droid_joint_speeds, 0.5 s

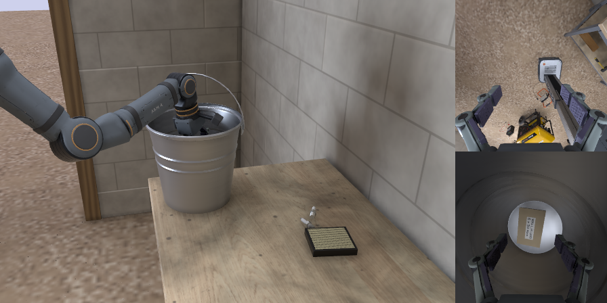R joints 25 26 78 20 -91 77, 574 -413 148, 20 -10 -97, -97 -13 -19, 90. L joints 4 146 110 145 -78 11, 401 337 530, 0 0 -100, 0 -100 0, 106. Torso joints 930. Camera -332 -1066 682, 77 48 -42, 52 -85 0

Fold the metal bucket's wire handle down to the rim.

[-0.09, 0.32, 0.54, 0.37, -0.26, 0.15, 0.16, 0.00, 0.00, 0.00, 0.00, 0.00, 0.00, 0.00, 0.000]
